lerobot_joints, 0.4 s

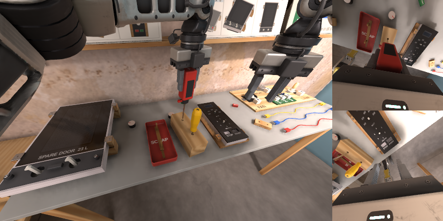R joints 112 59 -88 103 -74 107 -123, 409 -282 246, 1 0 -100, -18 -98 0, 49. L joints 118 -8 -107 53 -55 91 -100, 479 -72 242, 0 -1 -100, 38 -92 1, 42. Torso joints 394. Base. Head 0 40. Camera 125 0 427, 76 0 -64, 0 -100 0
{"right_j1.pos": 112.3, "right_j2.pos": 59.4, "right_j3.pos": -88.3, "right_j4.pos": 103.3, "right_j5.pos": -73.7, "right_j6.pos": 107.1, "right_j7.pos": -123.3, "right_grip.pos": 44, "left_j1.pos": 118.4, "left_j2.pos": -8.0, "left_j3.pos": -106.9, "left_j4.pos": 53.0, "left_j5.pos": -55.2, "left_j6.pos": 91.3, "left_j7.pos": -100.3, "left_grip.pos": 38, "t1.pos": 394.3, "forward.pos": 0.0, "left.pos": 0.0, "turn_left.pos": 0.0, "pan.pos": 0.0, "tilt.pos": 40.1}

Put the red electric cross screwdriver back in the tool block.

{"right_j1.pos": 112.3, "right_j2.pos": 59.4, "right_j3.pos": -88.3, "right_j4.pos": 103.4, "right_j5.pos": -73.7, "right_j6.pos": 107.1, "right_j7.pos": -123.3, "right_grip.pos": 45, "left_j1.pos": 117.7, "left_j2.pos": -8.6, "left_j3.pos": -107.3, "left_j4.pos": 52.9, "left_j5.pos": -55.7, "left_j6.pos": 91.0, "left_j7.pos": -100.6, "left_grip.pos": 29, "t1.pos": 394.4, "forward.pos": 0.0, "left.pos": 0.0, "turn_left.pos": 0.0, "pan.pos": 0.0, "tilt.pos": 40.1}
